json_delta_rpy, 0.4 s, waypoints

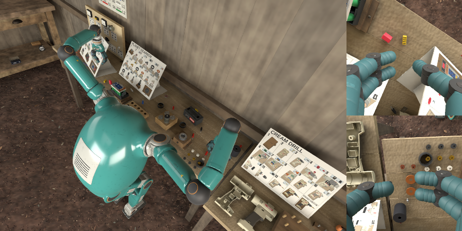R 262 -467 229, 0 0 -100, 0 100 0, 24, tips 0 -21 130, 12 20 131, -12 20 131. L 313 621 200, 0 -1 -100, -45 89 -1, 22, tips 0 20 146, 12 -19 147, -12 -19 147. Base. Camera -350 -600 1075, 56 40 -73, 68 -73 11

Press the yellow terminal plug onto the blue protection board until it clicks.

{"right": {"position": {"x": 0.0, "y": 0.1, "z": 0.1}, "thumb": {"thumb_x": 0.0, "thumb_y": -0.6, "thumb_z": -0.7}, "index": {"index_x": 0.0, "index_y": 0.1, "index_z": -0.1}, "middle": {"middle_x": 0.0, "middle_y": 0.1, "middle_z": -0.1}}, "left": {"position": {"x": 2.8, "y": -3.3, "z": -135.8}, "index": {"index_x": 0.0, "index_y": -0.7, "index_z": -0.5}, "middle": {"middle_x": 0.0, "middle_y": 0.1, "middle_z": 0.2}}, "base": {"forward": 0.0, "left": -0.1, "turn_left": 0.0}}
